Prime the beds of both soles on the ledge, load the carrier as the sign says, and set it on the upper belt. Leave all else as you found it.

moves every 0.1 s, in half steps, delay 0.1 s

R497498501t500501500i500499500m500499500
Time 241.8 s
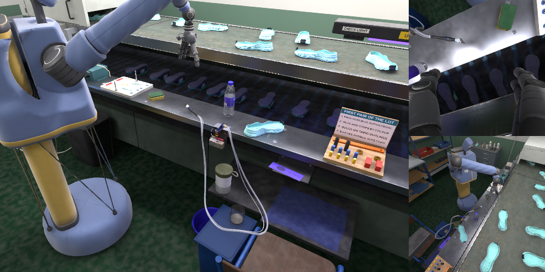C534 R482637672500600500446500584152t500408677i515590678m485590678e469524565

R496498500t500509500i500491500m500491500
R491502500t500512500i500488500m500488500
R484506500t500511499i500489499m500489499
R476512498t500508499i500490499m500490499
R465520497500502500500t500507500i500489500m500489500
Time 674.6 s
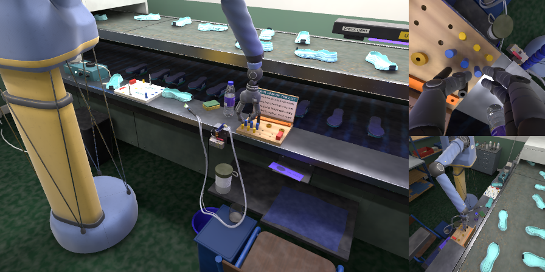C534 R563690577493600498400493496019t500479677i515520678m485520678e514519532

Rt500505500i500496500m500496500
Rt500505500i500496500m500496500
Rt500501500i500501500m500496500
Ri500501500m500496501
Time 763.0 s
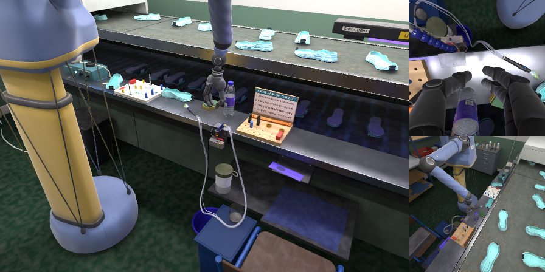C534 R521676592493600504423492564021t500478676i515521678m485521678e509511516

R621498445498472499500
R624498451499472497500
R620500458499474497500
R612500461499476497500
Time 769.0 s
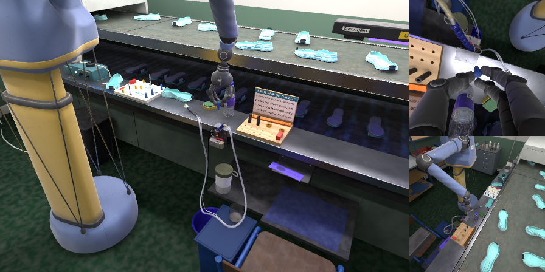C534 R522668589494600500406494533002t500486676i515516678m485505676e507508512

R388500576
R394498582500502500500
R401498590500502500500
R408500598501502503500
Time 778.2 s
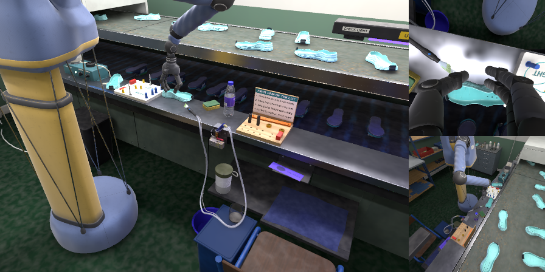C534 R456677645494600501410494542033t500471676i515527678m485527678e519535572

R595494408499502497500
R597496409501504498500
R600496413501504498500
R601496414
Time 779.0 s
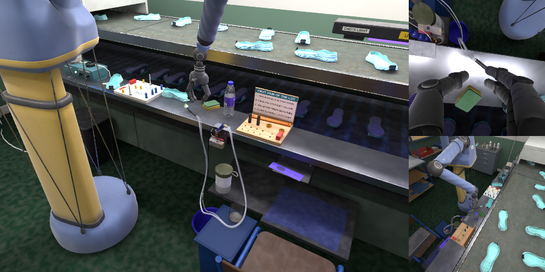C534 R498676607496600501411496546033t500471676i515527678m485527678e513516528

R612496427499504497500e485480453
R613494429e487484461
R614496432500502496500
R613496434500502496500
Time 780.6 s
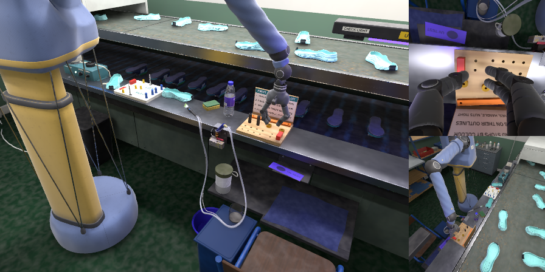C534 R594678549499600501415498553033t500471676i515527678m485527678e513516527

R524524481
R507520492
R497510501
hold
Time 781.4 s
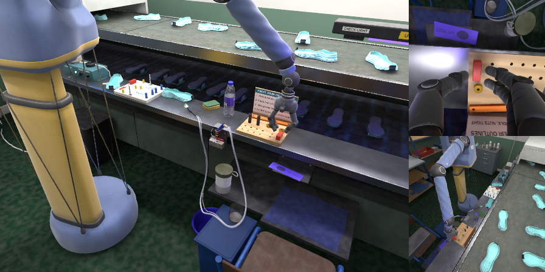C534 R602684544500600500416500554033t500471676i515527678m485527678e515522534

R498518499
R496528500
R496532498
R496524498
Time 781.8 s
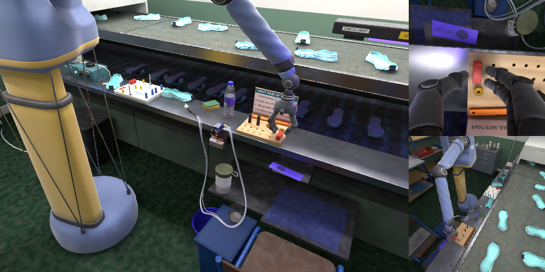C534 R602688544500600500416500554033t500471676i515527678m485527678e515525537

R496514498
hold
hold
R498494499
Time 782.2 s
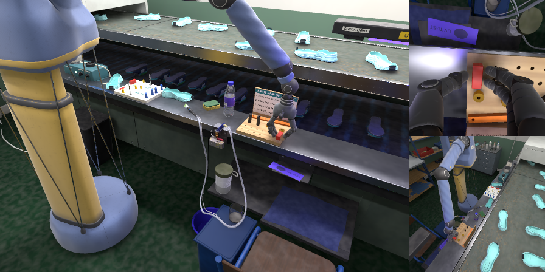C534 R602692544500600500416500554033t500471676i515527678m485527678e516528539

hold
hold
hold
hold
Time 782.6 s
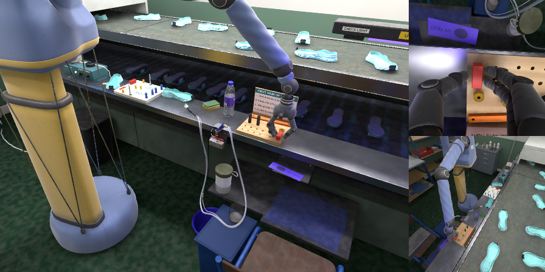C534 R602692544500600500416500554033t500471676i515527678m485527678e516528539

hold
hold
R496494498
hold
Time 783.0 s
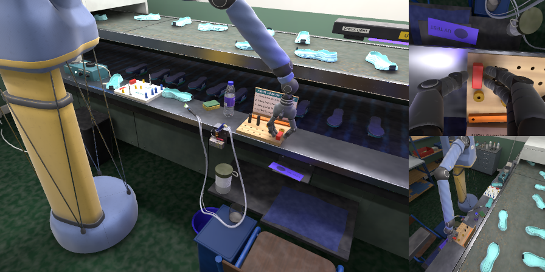C534 R602692544500600500416500554033t500471676i515527678m485527678e516528539

hold
R497494501
hold
Rt500503500i500496500m500497500
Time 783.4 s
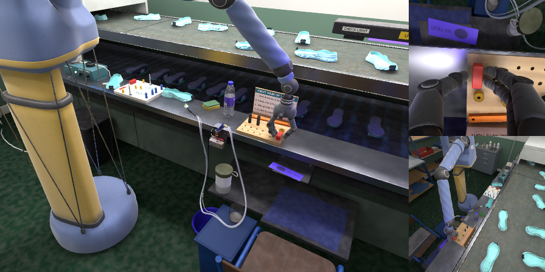C534 R602692544500600500416500554033t500471676i515527678m485527678e516528539

Rt500504500i500495500m500496500
Ri500495500
Rt500504500i500495500m500496500
Rt500504500i500495500m500496500
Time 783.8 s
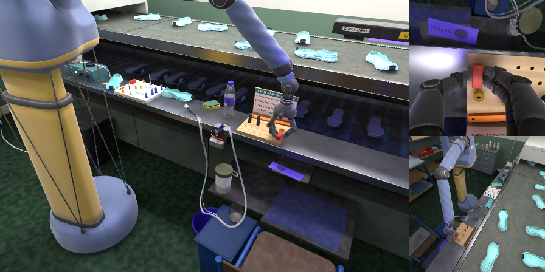C534 R602692544500600500416500554026t500475676i515523678m485524678e516528539

Rt500504501i500499500
Rt500504501m500496501
Rt500499500m500496500
Rt500502499i500496499m500499500
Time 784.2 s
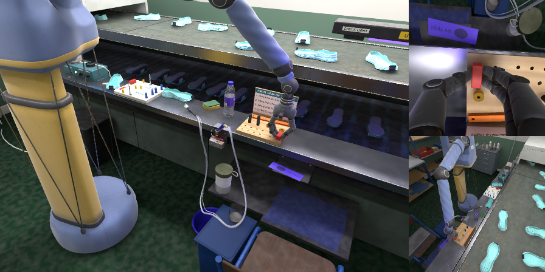C534 R602692544500600500416500554020t500479677i515521678m485521678e516528539

Rt500506497i500493498m500497498
Rt500510496i500491497m500494497
hold
R496492498m500494498
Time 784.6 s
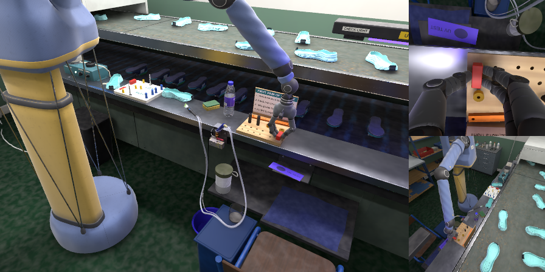C534 R602692544500600500416500554018t500480676i515520678m485520678e516528539

R496480498
R495466502
R481444510m500494498
R458430518
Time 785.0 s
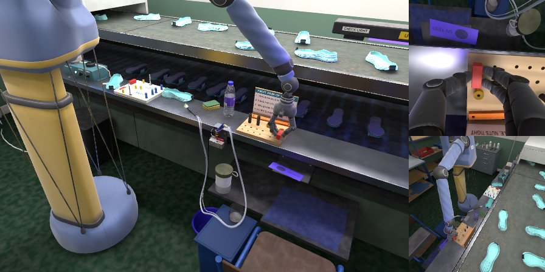C534 R602689544500600500416500554017t500480676i515520678m485520677e515526537

R425442534
R392466548e483466448
R377484559e484478455
R369488565e483482459
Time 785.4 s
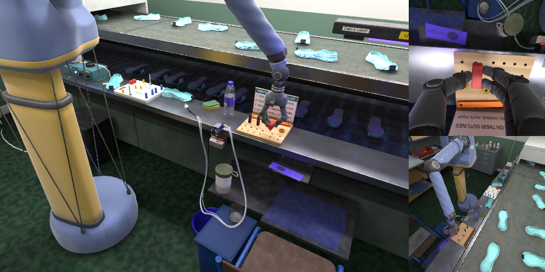C534 R588679551501600500416501554017t500480676i515520678m485520677e512514523

R368488563e487484470
R375488559e491490479
R377488563501502503500
R379490564
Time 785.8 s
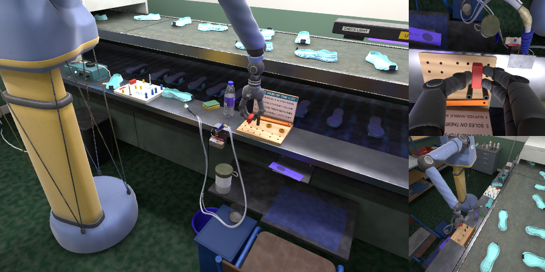C534 R562677564501600500416501554017t500480676i515520678m485520677e507508513

R381492568
R380492569
R381492572e508512518
R381492572e511520522
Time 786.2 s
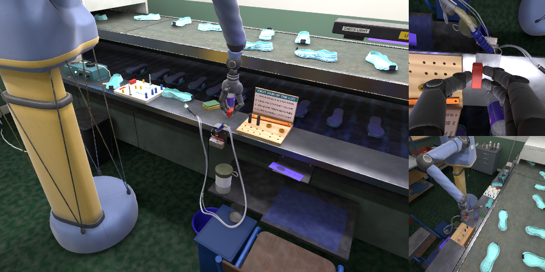C534 R537675579501600500416501555017t500480676i515520678m485520677e507507512

R384490571
R384490571
R384492571
R387492575
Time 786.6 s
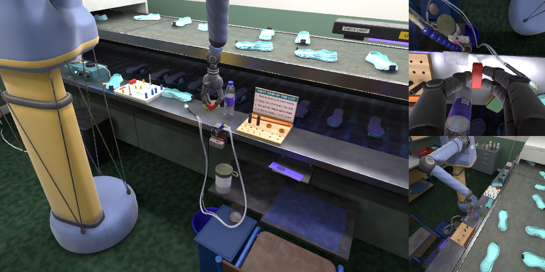C534 R513674594501600500416501554017t500480676i515520678m485520677e510511518

R388492580
R392492582
R394490586499500502500
R396490587
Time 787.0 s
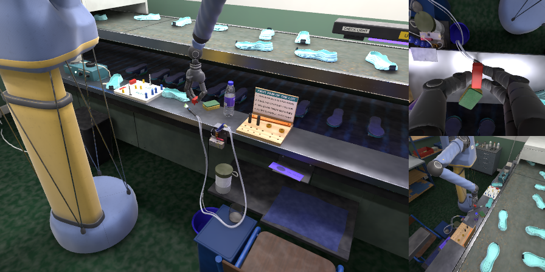C534 R490673612501600500416500554017t500480676i515520678m485520677e514518532

R399490593e519544612
R400492592
R400492592
R394494586
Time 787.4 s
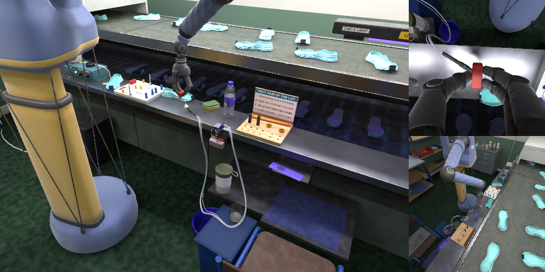C534 R469672632500600500416500555017t500480676i515520678m485520677e519527556

R392494582e496542630
R388496576e486544636
R387496575e478542638
R383498573e467544641
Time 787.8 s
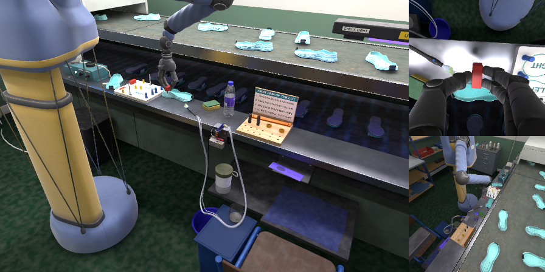C534 R447671650500600500416500555017t500480676i515520678m485520677e518537585

R385496574e459540639
R386498572e452538635
R388496573e445534632
R388496573e434532630
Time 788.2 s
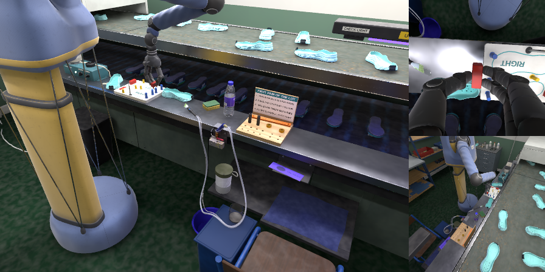C534 R423672666500600500416500555017t500480676i515520678m485520677e509546616

R386496572e428530625
R384498571e421526621
R384498571e416524614
R386498572e413522605
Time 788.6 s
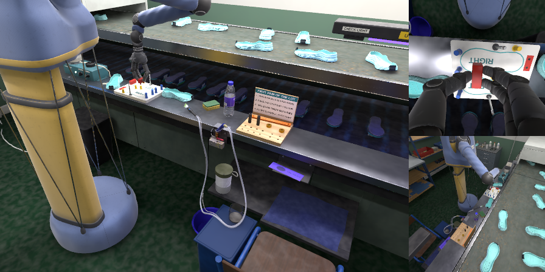C534 R399672682500600500416500555017t500480676i515520678m485520677e493553645

R388496573e411520597
R388500572e406512594
R398516563e406486594
R415536552e413464589
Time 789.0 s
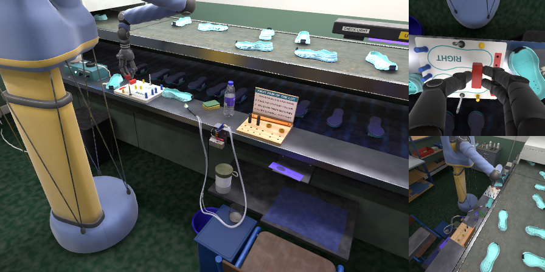C534 R376672698500600500416500555017t500480676i515520678m485520677e473556668

R452552531t500508498m500493498e443484551
R482558513e475518512
R499548497
R502530496
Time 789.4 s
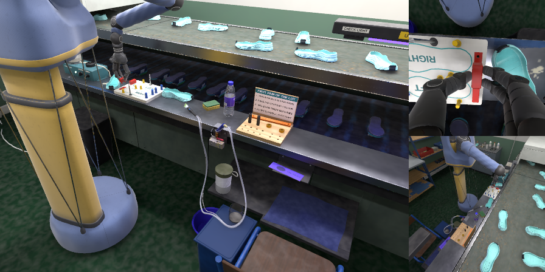C534 R364682706501600500416501554017t500480676i515520678m485520677e459554680

hold
R498502499
hold
R496498498
